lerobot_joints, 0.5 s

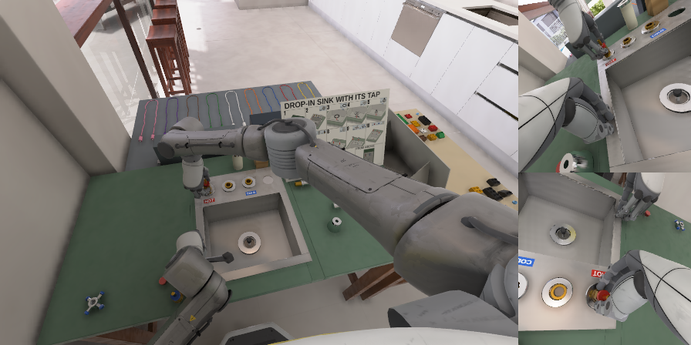R joints 73 4 -81 51 90 -76 -98, 655 69 895, 38 -17 -91, -83 36 -42, 21, tips 15 32 134, 26 66 135, 7 71 136, -11 44 66. L joints -2 16 -52 121 -26 -90 63, 411 104 870, 0 0 -100, -98 -22 0, 5, tips 17 -40 134, 25 -61 135, 6 -62 135, -11 -43 72. Torso joints 865. Base. Head -12 50. Camera 129 -15 1559, 63 -13 -77, -21 -98 0
{"right_j1.pos": 73.1, "right_j2.pos": 4.0, "right_j3.pos": -80.9, "right_j4.pos": 51.3, "right_j5.pos": 89.6, "right_j6.pos": -76.0, "right_j7.pos": -97.6, "right_grip.pos": 20, "right_thumb_x.pos": 15.4, "right_thumb_y.pos": 31.5, "right_thumb_z.pos": 134.2, "right_index_x.pos": 26.1, "right_index_y.pos": 65.5, "right_index_z.pos": 134.6, "right_middle_x.pos": 7.1, "right_middle_y.pos": 71.2, "right_middle_z.pos": 135.7, "right_ring_x.pos": -11.1, "right_ring_y.pos": 43.6, "right_ring_z.pos": 66.4, "left_j1.pos": -2.5, "left_j2.pos": 16.3, "left_j3.pos": -52.4, "left_j4.pos": 120.7, "left_j5.pos": -25.6, "left_j6.pos": -90.1, "left_j7.pos": 63.0, "left_grip.pos": 5, "left_thumb_x.pos": 16.8, "left_thumb_y.pos": -39.9, "left_thumb_z.pos": 134.2, "left_index_x.pos": 25.5, "left_index_y.pos": -60.7, "left_index_z.pos": 135.2, "left_middle_x.pos": 6.4, "left_middle_y.pos": -61.7, "left_middle_z.pos": 135.4, "left_ring_x.pos": -10.6, "left_ring_y.pos": -43.4, "left_ring_z.pos": 71.6, "t1.pos": 865.1, "forward.pos": 0.0, "left.pos": 0.0, "turn_left.pos": 0.0, "pan.pos": -12.0, "tilt.pos": 50.0}

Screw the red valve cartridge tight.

{"right_j1.pos": 70.9, "right_j2.pos": 7.6, "right_j3.pos": -79.9, "right_j4.pos": 56.3, "right_j5.pos": 81.2, "right_j6.pos": -64.5, "right_j7.pos": -33.3, "right_grip.pos": 6, "right_thumb_x.pos": 17.3, "right_thumb_y.pos": 52.4, "right_thumb_z.pos": 127.5, "right_index_x.pos": 24.4, "right_index_y.pos": 58.9, "right_index_z.pos": 132.4, "right_middle_x.pos": 6.5, "right_middle_y.pos": 57.4, "right_middle_z.pos": 130.9, "right_ring_x.pos": -11.1, "right_ring_y.pos": 45.0, "right_ring_z.pos": 61.6, "left_j1.pos": -2.6, "left_j2.pos": 16.4, "left_j3.pos": -52.5, "left_j4.pos": 120.1, "left_j5.pos": -25.9, "left_j6.pos": -89.6, "left_j7.pos": 63.2, "left_grip.pos": 7, "left_thumb_x.pos": 16.8, "left_thumb_y.pos": -38.6, "left_thumb_z.pos": 135.0, "left_index_x.pos": 25.5, "left_index_y.pos": -61.7, "left_index_z.pos": 135.2, "left_middle_x.pos": 6.4, "left_middle_y.pos": -61.6, "left_middle_z.pos": 135.3, "left_ring_x.pos": -10.6, "left_ring_y.pos": -43.4, "left_ring_z.pos": 71.8, "t1.pos": 864.6, "forward.pos": 0.0, "left.pos": 0.1, "turn_left.pos": 0.0, "pan.pos": -12.2, "tilt.pos": 49.8}
